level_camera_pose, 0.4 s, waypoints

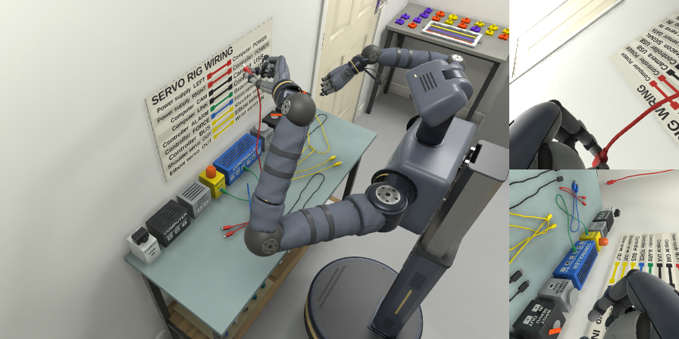R 287 900 1280, -53 75 40, -59 2 -80, 9, tips 15 30 124, 15 64 126, 6 43 74, -10 40 66, -21 38 59. L -8 532 836, -83 9 55, -55 0 -83, 2, tips 16 -34 124, 16 -57 125, 7 -46 63, -10 -43 56, -22 -42 51. Base. Camera 1172, 0 73 68, 100 0 0
R572725570447575540441502420009t500500500i500500500m500500500r500500500l500500500 L498633459417509555445500417002t500500500i500500500m500500500r500500500l500500500 B500500500

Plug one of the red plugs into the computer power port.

L498633459417509555445500417000t501487496i502513495l501500500
